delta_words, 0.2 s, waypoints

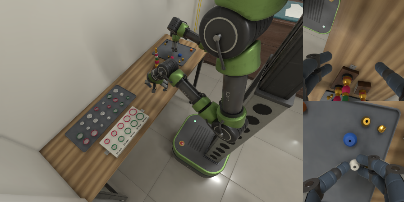R 128 739 979, -1 100 0, -36 0 -93, 11, tips 0 -14 145, 12 13 146, -12 13 146. L -20 693 574, 6 96 27, -97 0 24, 71, tips 0 45 145, 12 -43 146, -12 -43 147. Base. Camera 1629, -7 82 56, 100 8 0

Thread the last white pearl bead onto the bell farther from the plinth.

R left 9 up 39 near 36 ccw 13 close 3t500502499i500500499m500499499 L open 1t500500500i500500500m500500500 B500500500
